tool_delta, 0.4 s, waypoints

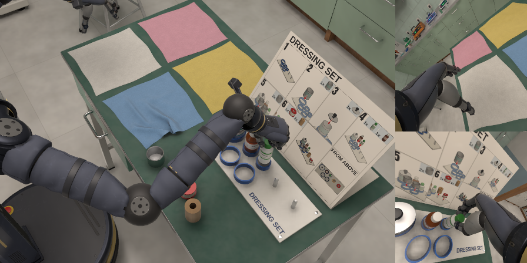R 192 956 640, 0 100 0, 98 0 20, 16, tips 15 30 124, 24 60 125, 6 62 125, -10 42 56, -22 41 51. L -326 917 1093, 0 100 0, -79 0 -61, 96, tips 15 12 123, 21 -106 124, 4 -106 125, -13 -107 122, -28 -104 102. Base. Camera 1895, 0 82 58, 100 0 0

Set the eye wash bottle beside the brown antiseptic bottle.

R499500506500500500485t502519494i498490496m500491496r500500501l500500500 L500500500500500500500 B500500500
